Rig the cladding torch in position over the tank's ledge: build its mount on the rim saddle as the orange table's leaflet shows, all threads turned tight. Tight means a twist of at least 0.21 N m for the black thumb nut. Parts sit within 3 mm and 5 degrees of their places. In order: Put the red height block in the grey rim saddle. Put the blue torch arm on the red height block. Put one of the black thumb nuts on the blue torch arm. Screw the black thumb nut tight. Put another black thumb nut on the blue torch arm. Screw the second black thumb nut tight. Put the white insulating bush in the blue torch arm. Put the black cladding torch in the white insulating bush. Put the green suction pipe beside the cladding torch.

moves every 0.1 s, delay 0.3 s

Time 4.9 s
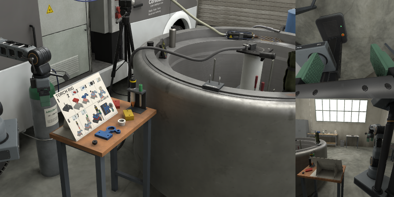C526 R389668586500600500523500403094e317625631

B500500421
B500500426
B500500431
B500500437
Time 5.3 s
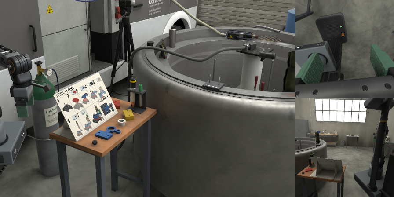C526 R377668567500600500502500400094e316625625

B500500443
B500500451
B500500459
B500500467
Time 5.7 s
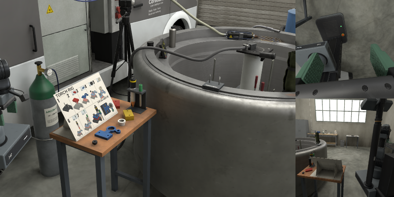C526 R362668552500600500483500401094e314625621

B500500476
R501500500 B500500485
hold
hold
